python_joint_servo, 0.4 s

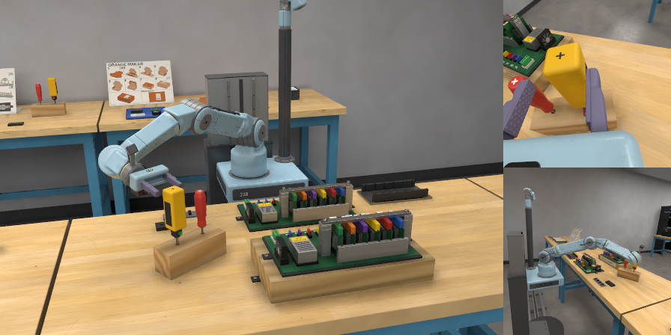R joints 37 64 -18 46 70 96 45, 726 -381 216, 84 52 -18, 53 -85 0, 60. Torso joints 517. Base. Camera 1910 -394 686, -92 20 -33, 22 98 -2
arm.servo_j([0.654, 1.112, -0.310, 0.803, 1.219, 1.669, 0.781])
arm.gripper.move(0.060)
torso.move(0.517)
base.move(0.000, 0.000, 0.000)

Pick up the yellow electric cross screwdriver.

arm.servo_j([0.628, 1.182, -0.299, 0.681, 1.250, 1.623, 0.851])
